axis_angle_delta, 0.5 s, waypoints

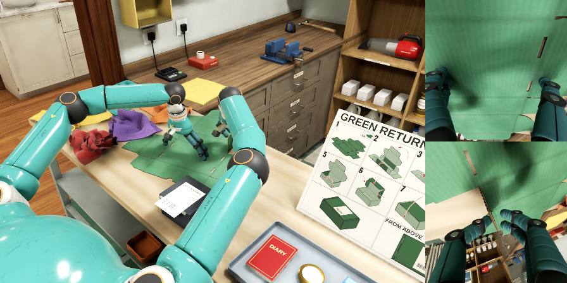R 766 -18 917, 47 23 -85, 10 95 31, 14, tips 0 -16 145, 12 15 147, -12 15 147. L 662 114 871, 15 1 -99, -1 100 1, 126, tips 0 84 141, 12 -87 139, -12 -83 142. Base. Camera -128 -489 1555, 71 44 -55, 51 -86 -2

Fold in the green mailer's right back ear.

right position: 0.1 -0.7 -1.3; rotation: -0.85 -0.31 0.43 21.1; gripper: 0.0; thumb: 0.0 1.0 0.0; index: 0.0 -0.9 0.0; middle: 0.0 -0.9 0.0
left position: 0.0 0.0 -0.9; rotation: 0.99 0.10 0.04 2.1; thumb: 0.0 -0.1 0.0; index: 0.0 0.5 0.3; middle: 0.0 0.1 0.0
base: 0.0 0.0 0.0
